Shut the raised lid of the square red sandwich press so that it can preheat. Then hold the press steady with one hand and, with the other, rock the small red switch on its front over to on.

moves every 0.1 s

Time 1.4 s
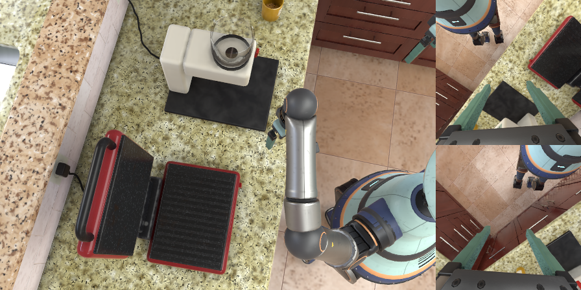C575 R641748383500600500415500448080e698715350 L541748322499600500415500447080e545715256

hold
R500503500 L500503500
R500510500e500509500 L500510500e500509500
R500516500e499518500 L500516500e501518501
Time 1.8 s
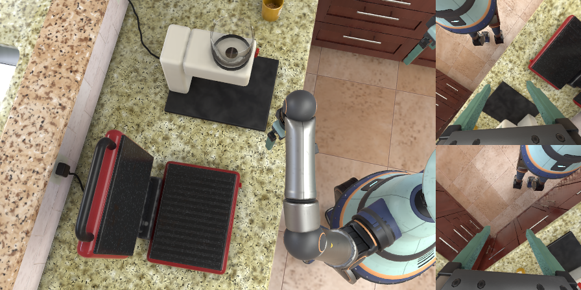C575 R641752383500600500415500448080e698717350 L541751322499600500415499447080e545717255

R500517500e499520499 L500517500e501520501
R500513500e499514500 L500513500e500514501
R500506500
hold
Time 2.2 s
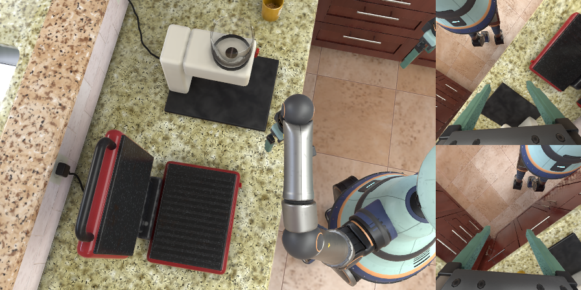C575 R641756383500600500415500448080e698723350 L541755322499600500415500447080e545723256

hold
hold
L499500500
L494498496500501501500e495504499
L487496492500501503500e489507497
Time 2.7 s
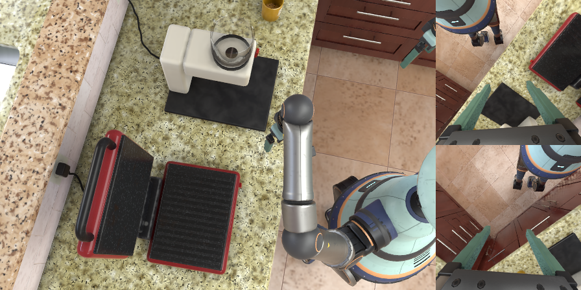C575 R641756383500600500415500448080e698723350 L540755321498600500415499448080e544723255

L476493485499502505500e485510494
L465490478499504507500e490507489
L459488474499505509500e500501483
L456486472499505510500e505496481
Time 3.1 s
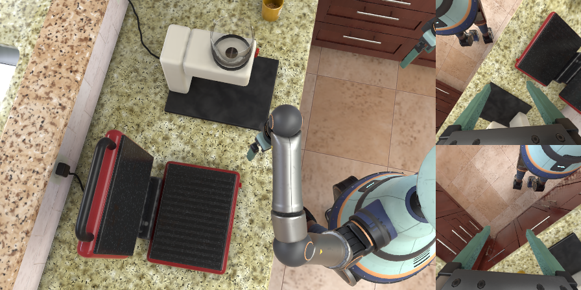C575 R641756383500600500415500448080e698723350 L527751313489599500413490452080e541726251

L457486472499505510500e505497483
L456486473499505511500e502500485
L455486473498505511500e498503487
L454486473498506512494
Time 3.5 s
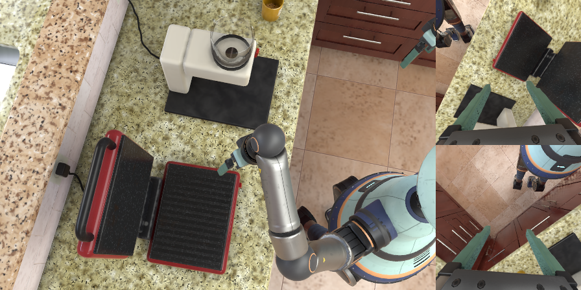C575 R641756383500600500415500448080e698723350 L507745301474597499412476459080e541726244

L455486473499506512500
L455486473499506512492e488512489
L454485474498506513500e484516491
L454486475498507514495e484517492
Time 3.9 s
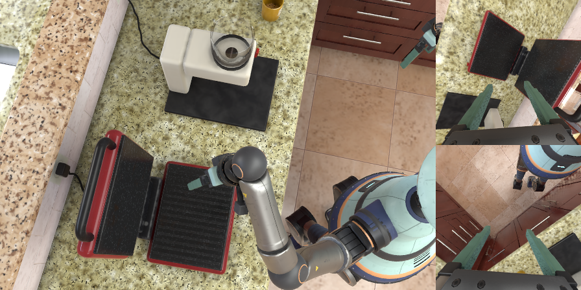C575 R641756383500600500415500448080e698723350 L488739289457590501414460467070e536731239

L453486475498507515500e484518491
L454485475498507515494e485519491
L454485476498507516500e485519491
L454486477498508517494e486521491
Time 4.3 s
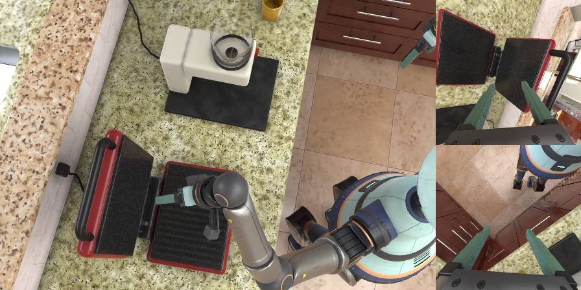C575 R641756383500600500415500448080e698723350 L468733278439579505422441478059e530738236

L456486479498508517500e487522491
L459487481498508517495e488521490
L463488484498508517500e489522490
L466489486498508517500e490524490
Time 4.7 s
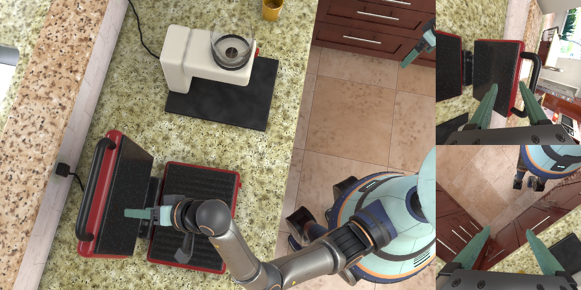C575 R641756383500600500415500448080e698723350 L450727270423562511437424488048e524747232

L468490489498508517500e491524490
L471492491498508517500e491524490
L475493494498508517500e492526490
L479494496499508517500e494526488
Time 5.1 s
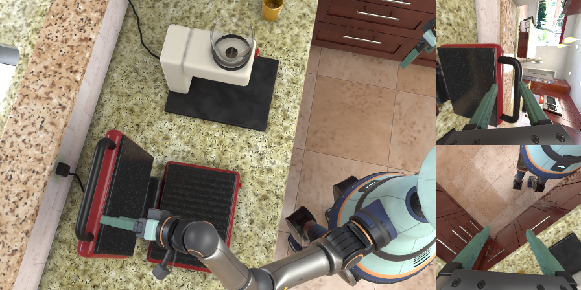C575 R641756383500600500415500448080e698723350 L437724266411542520457410498048e521758228

L483495499499508516500e496524488
L487496500499507515500e497522489
L492498501499505511500
L496499501499503507500
